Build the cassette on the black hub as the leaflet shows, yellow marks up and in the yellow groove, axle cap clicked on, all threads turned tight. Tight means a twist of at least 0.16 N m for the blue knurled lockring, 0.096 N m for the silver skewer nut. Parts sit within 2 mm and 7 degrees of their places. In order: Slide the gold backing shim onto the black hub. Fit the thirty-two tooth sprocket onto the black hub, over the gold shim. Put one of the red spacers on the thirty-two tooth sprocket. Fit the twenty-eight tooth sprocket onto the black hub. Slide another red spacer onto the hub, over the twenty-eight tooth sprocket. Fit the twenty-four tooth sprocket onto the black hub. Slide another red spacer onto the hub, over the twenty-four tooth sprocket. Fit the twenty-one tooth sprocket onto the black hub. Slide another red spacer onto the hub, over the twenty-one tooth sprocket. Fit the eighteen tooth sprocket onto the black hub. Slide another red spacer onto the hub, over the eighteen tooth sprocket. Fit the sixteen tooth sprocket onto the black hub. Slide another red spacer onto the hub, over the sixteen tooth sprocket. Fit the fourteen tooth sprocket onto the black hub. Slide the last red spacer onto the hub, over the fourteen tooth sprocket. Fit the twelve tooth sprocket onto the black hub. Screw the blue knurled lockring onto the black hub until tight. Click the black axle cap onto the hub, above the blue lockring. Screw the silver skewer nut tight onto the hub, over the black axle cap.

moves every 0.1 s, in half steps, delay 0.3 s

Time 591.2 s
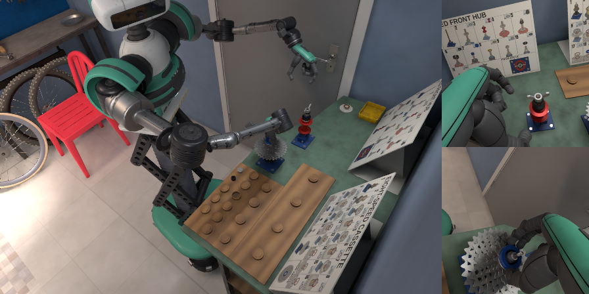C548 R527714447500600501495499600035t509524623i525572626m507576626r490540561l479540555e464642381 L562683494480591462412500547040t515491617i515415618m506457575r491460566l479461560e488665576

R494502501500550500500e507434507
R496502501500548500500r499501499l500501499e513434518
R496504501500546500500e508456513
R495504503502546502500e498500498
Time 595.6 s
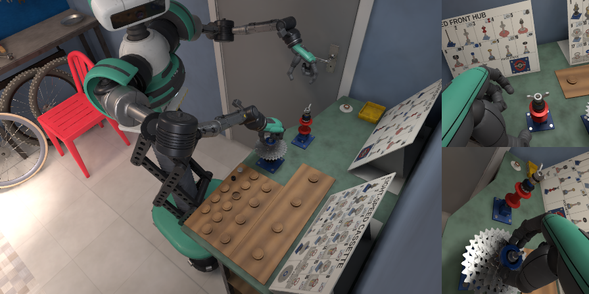C548 R527714447501600501586498550037t516523624i523573625m506577625r490541563l479540557e460625376 L562683494480591462412500547040t515491617i515415618m506457575r491460566l479461560e488665576

R503500496500462500500t500499500m500498500e494528487
R502500500500458500500t500501500e483570469 Le500500500
R498500500500454500500
R498498498502464500500e485566481
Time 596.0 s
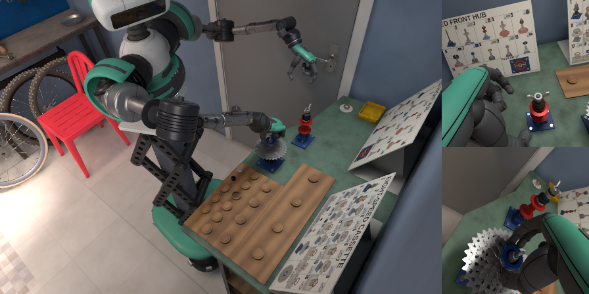C548 R527714447501600501570499572045t515516625i523576625m507577625r490541566l479539559e462618379 L562683494480591462412500547040t515491617i515415618m506457575r491460566l479461560e488665576

hold
hold
hold
Rt500501500
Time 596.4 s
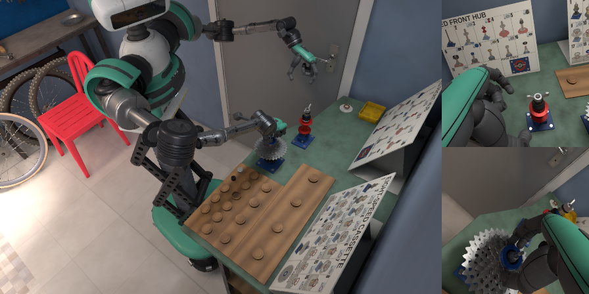C548 R527714447501600502548498588044t515518625i523576625m506577626r490541566l479539559e459632374 L562683494480591462412500547040t515491617i515415618m506457575r491460566l479461560e488665576

Rt500505500i500495500
R500500500500504500500m500499500
R500500500500512500500t500505500i500495500
R500500500500520500500t500505500i501500500
R500500500498532500500t501504499i500498499m500497499
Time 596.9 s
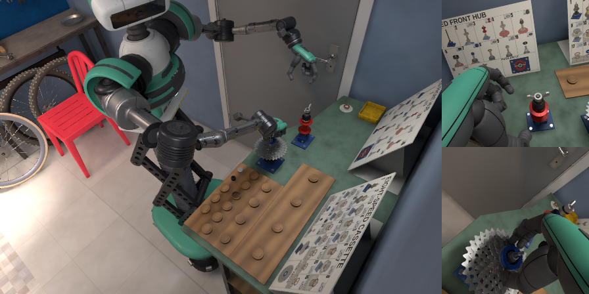C548 R527714447501600502548498588043t515518625i523576625m506576626r490541566l479539559e459633374 L562683494480591462412500547040t515491617i515415618m506457575r491460566l479461560e488665576

R498502500498542500500t501508498i499495499m500495498r500500498l500500498e509458510
R498502502500546500500t502513497i499492499m500492498r500500497e500482500
R498500502502548500500l501500497
R498500502502548500500t504513497m499491498r500500497
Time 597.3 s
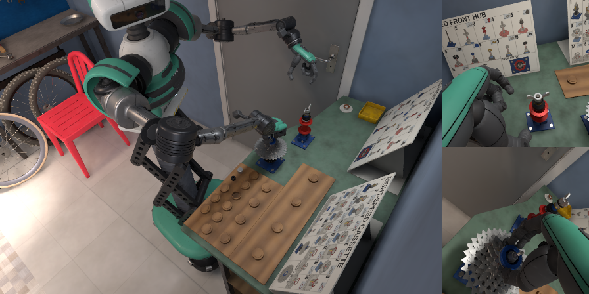C548 R527714447501600501560498580037t514523625i524573625m506576626r490541566l479539559e460628375 L562683494480591462412500547040t515491617i515415618m506457575r491460566l479461560e488665576

R500500500500544500500r500500497l501501498
R502500500500536500500i498493498r500500497l500500498
R500500500500522500500
Rm500492498r500500497l500500498
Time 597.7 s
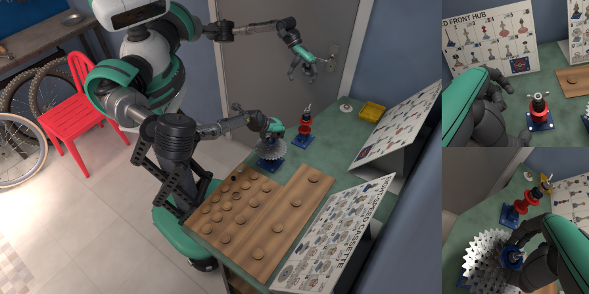C548 R527714447501600501582498557035t510524624i525572626m507576626r490540563l479540557e459628374 L562683494480591462412500547040t515491617i515415618m506457575r491460566l479461560e488666576

hold
hold
R500500502500504500500t506516496i499491498m500490497r500501498l500501498
R500500502500510500500t507526492i498486496m500486495
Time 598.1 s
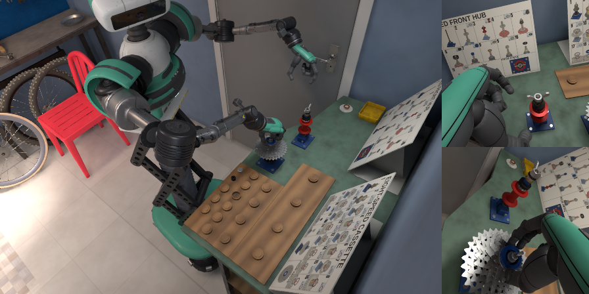C548 R527714447502600501591498542035t510524624i524572625m506575626r490540560l479540555e459631374 L562683494480591462412500547040t515491617i515415618m506457575r491460566l479461560e488666576

R498500502500520500500t508529491i498485496m499484495e503508505
R500500502500532500500r499501499l500501499
R500500500500548500500t509529490i497485496
R500502502500558500500r499501499e519522519
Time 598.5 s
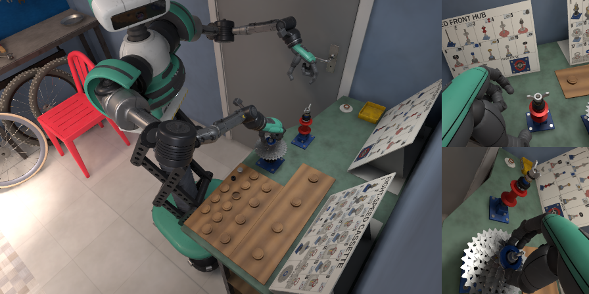C548 R527714447502600501592498540035t509524623i524572625m507575626r490541557l478541552e459632374 L562683494480591462412500547040t515491617i515415618m506457575r491460566l479461560e488666576

R500502502500542500500t512529491i497485496r500501499
hold
hold
R497500504500502502500
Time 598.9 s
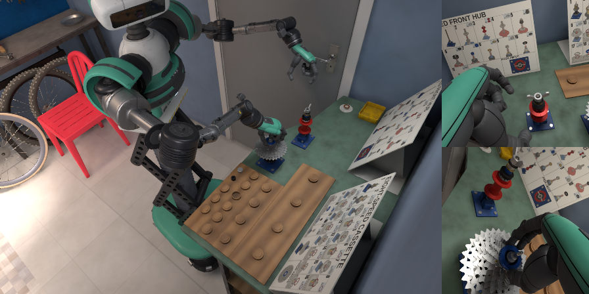C548 R527714447502600501599498516033t505525623i525571625m506574626r490542556l478542551e460635376 L562683494480591462412500547040t515491617i515415618m506457575r491460566l479461560e488665576

hold
hold
R499500504500530502500
R499502504500552502500
R499500508500542500500
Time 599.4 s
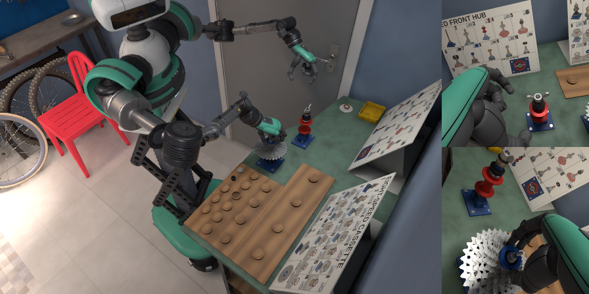C548 R527714447503600500600497503032t503526622i525571625m506574626r490543556l478542551e462636377 L562683494480591462412500547040t515491617i515415618m506457575r491460566l479461560e488665576

hold
R498500510500504502500
hold
Rt516525493
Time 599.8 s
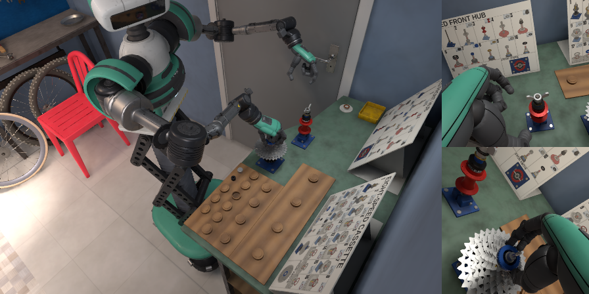C548 R528715446503600500598497480028t500528622i525570625m505572625r490543556l478542551e464639380 L562683494480591463412500547040t515491617i515415618m506457575r491460566l479461560e488665576

R498500510502498502500t515518496i498491498m500491497r500499502l500499501
R498500510502494502500t511503501i499499500m501498499r500498506l501499503
R496500510502480502500t509493502i499505501m501503500l501497506
R496500510500468502500t510491502i499506500m501504500l501498507e490484486
